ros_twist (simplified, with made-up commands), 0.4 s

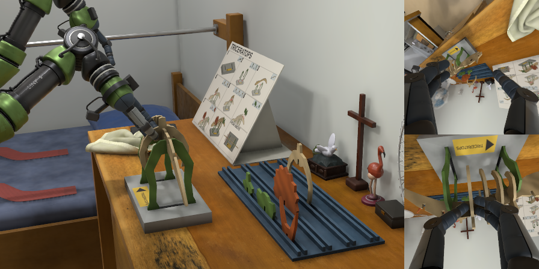R 604 -25 191, 57 6 -82, -3 100 5, 10, tips 0 -14 145, 12 13 146, -12 12 146. L 538 295 299, 23 -46 -86, 68 71 -20, 79, tips 0 49 146, 12 -48 147, -12 -48 147. Base. Camera 390 -1240 593, 25 91 -32, 96 -28 -4

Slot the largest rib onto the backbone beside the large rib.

right_twist: {linear: {x: -0.001, y: -0.002, z: 0.048}, angular: {x: 0.00, y: 0.00, z: 0.00}}
right_gripper: {position: 0.014}
right_thumb: {thumb_x: 0.000, thumb_y: -0.005, thumb_z: 0.000}
right_index: {index_x: 0.000, index_y: 0.000, index_z: 0.000}
right_middle: {middle_x: 0.000, middle_y: 0.002, middle_z: 0.000}
left_twist: {linear: {x: 0.000, y: 0.000, z: 0.000}, angular: {x: 0.00, y: 0.00, z: 0.00}}
left_gripper: {position: 0.080}
left_thumb: {thumb_x: 0.000, thumb_y: 0.000, thumb_z: 0.000}
left_index: {index_x: 0.000, index_y: 0.000, index_z: 0.000}
left_middle: {middle_x: 0.000, middle_y: 0.000, middle_z: 0.000}
cmd_vel: {linear: {x: 0.000, y: 0.000}, angular: {z: 0.000}}
